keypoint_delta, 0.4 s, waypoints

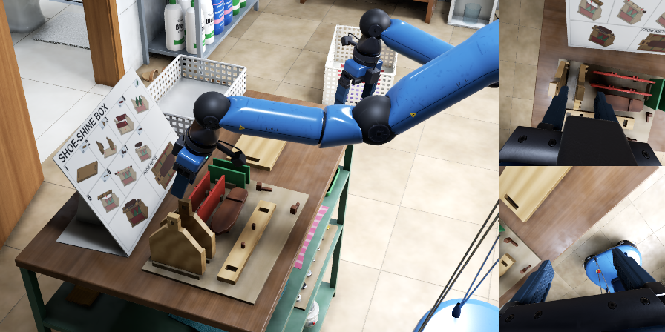R 279 952 1514, -14 99 2, 78 10 61, 94. L -139 931 1135, -32 94 13, 37 0 93, 44. Base. Camera 1152, 0 61 79, 100 -1 0

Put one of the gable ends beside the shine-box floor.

R500500500 L502550501499500500500500499
